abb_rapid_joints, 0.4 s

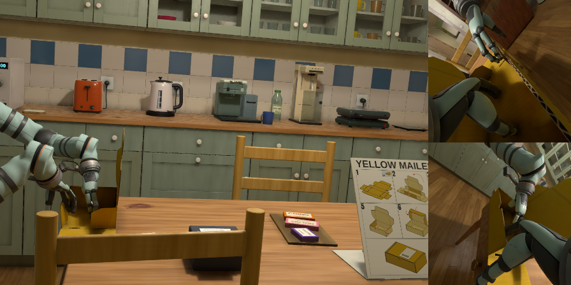R joints 34 28 -9 114 90 -108 10, 483 -137 41, 2 5 -100, 45 89 5, 81, tips 12 -11 103, 16 89 104, 3 90 105. L joints 64 32 -49 90 82 -71 -1, 553 1 14, 14 2 -99, -25 97 -2, 64, tips 10 -1 104, 18 -78 105, 3 -77 105. Torso joints 157. Base. Camera 738 -1514 460, 11 98 -14, 99 -10 8
T_ROB_R: MoveAbsJ [34.3,28.0,-9.0,114.2,90.2,-107.8,10.2], vmax, fine, tool0;
T_ROB_R: g_MoveTo 80.6;
T_ROB_R: Set_thumb [12.4,-10.6,103.2];
T_ROB_R: Set_index [16.1,89.1,104.1];
T_ROB_R: Set_middle [3.2,90.0,105.1];
T_ROB_L: MoveAbsJ [63.9,32.1,-48.8,89.6,81.9,-70.5,-1.2], vmax, fine, tool0;
T_ROB_L: g_MoveTo 63.6;
T_ROB_L: Set_thumb [10.0,-1.2,104.4];
T_ROB_L: Set_index [17.6,-78.3,105.3];
T_ROB_L: Set_middle [3.1,-76.6,105.3];
Set_torso [157.4];
Set_base [0.0,0.0,0.0];

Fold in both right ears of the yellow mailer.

T_ROB_R: MoveAbsJ [37.1,30.4,-7.8,112.3,92.0,-109.5,7.8], vmax, fine, tool0;
T_ROB_R: g_MoveTo 75.8;
T_ROB_R: Set_thumb [12.4,0.1,105.7];
T_ROB_R: Set_index [17.9,81.4,106.7];
T_ROB_R: Set_middle [3.2,84.9,105.6];
T_ROB_L: MoveAbsJ [62.7,31.7,-48.9,88.2,81.2,-69.1,-3.2], vmax, fine, tool0;
T_ROB_L: g_MoveTo 61.7;
T_ROB_L: Set_thumb [12.9,-3.1,105.1];
T_ROB_L: Set_index [17.5,-76.0,105.8];
T_ROB_L: Set_middle [3.2,-76.1,105.3];
Set_torso [156.4];
